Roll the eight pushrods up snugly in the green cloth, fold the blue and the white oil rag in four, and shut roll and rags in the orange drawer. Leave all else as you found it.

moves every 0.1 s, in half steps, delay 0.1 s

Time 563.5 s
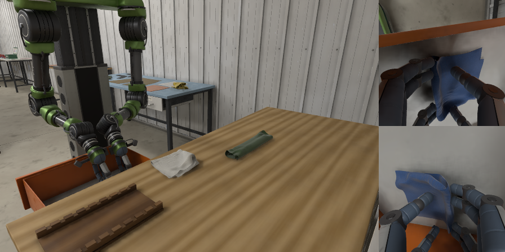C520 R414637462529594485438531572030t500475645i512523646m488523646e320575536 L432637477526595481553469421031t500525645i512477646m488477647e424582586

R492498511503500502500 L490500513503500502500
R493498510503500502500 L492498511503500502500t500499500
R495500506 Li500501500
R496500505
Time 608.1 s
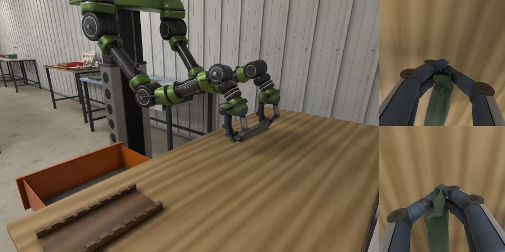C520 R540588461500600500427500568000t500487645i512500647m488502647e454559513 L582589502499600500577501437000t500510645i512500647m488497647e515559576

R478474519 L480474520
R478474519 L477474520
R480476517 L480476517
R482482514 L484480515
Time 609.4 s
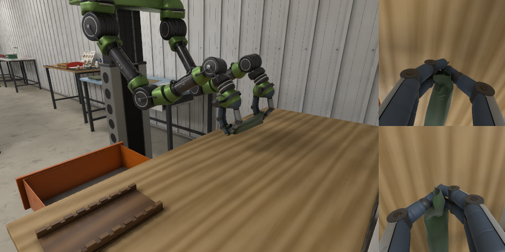C520 R535583465500600500426500568000t500487645i512500647m488502647e452562515 L578583506499600500577501437000t500510645i512500647m488497647e513562578

R497496500 B498495500
B498494500
L496496502 B498493500
B498492500
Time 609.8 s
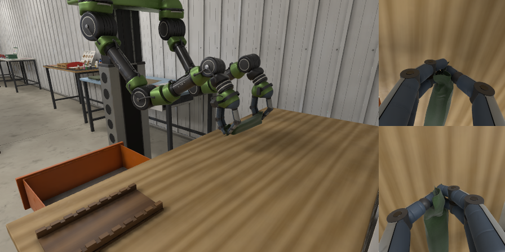C520 R533583464500600500426500568000t500487645i512500647m488502647e450562514 L576583505499600500577501437000t500510645i512500647m488497647e511562577

B498491500
B498490500
B497490500
B497490500
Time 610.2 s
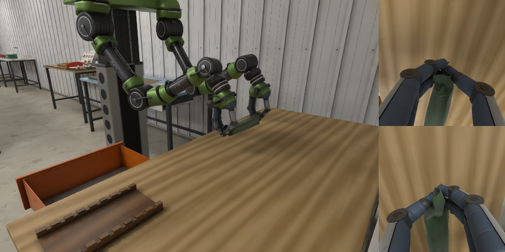C520 R530583462500600500426500568000t500487645i512500647m488502647e447561512 L572583503499600500577501437000t500510645i512500647m488497647e508562575

R496496502 B497490500
B498491500
B498491500
B498492500
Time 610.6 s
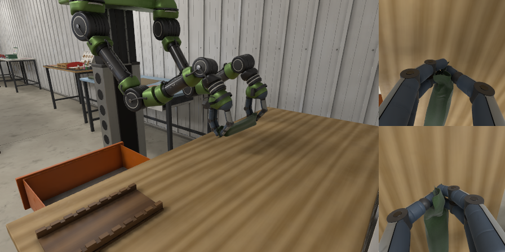C520 R526583460500600500426500568000t500487645i512500647m488502647e443562509 L568583501499600500577501437000t500510645i512500647m488497647e504562573

B498493500
B498494500
B498495500
B499497500
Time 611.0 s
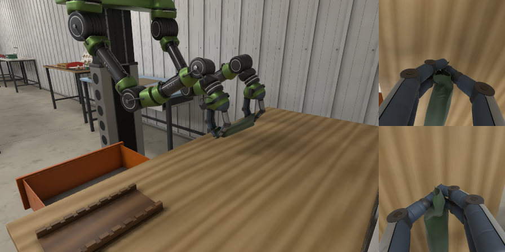C520 R523583458500600500426500568000t500487645i512500647m488502647e440562508 L566583499499600500577501437000t500510645i512500647m488497647e501562571

hold
B500499500
B500498500
B499497500
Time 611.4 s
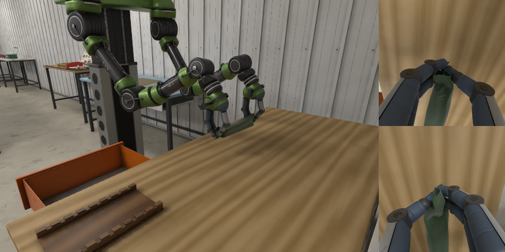C520 R523583458500600500426500568000t500487645i512500647m488502647e439561507 L565583499499600500577501437000t500510645i512500647m488497647e500562571

B499496500
B498494500
B498493500
B498492500
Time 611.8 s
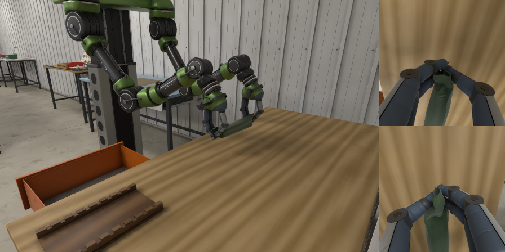C520 R521583457500600500426500568000t500487645i512500647m488502647e438562506 L563583498499600500577501437000t500510645i512500647m488497647e499562570

B498491500
B497490500
B497490500
B497490500
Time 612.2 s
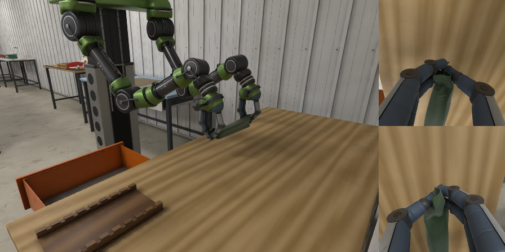C520 R517583454500600500426500568000t500487645i512500647m488502647e434562504 L560583496499600500577501437000t500510645i512500647m488497647e496562568

B497491500
B498491500
B498491500
B498491500
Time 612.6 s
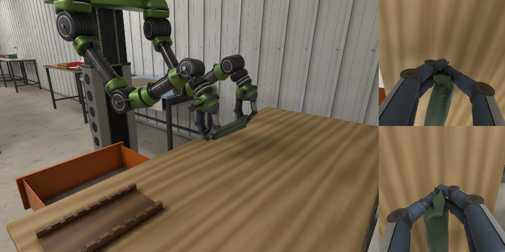C520 R514583452500600500426500568000t500487645i512500647m488502647e431562502 L556583493499600500577501437000t500510645i512500647m488497647e492562565

B498493500
B498494500
B498495500
B499496500
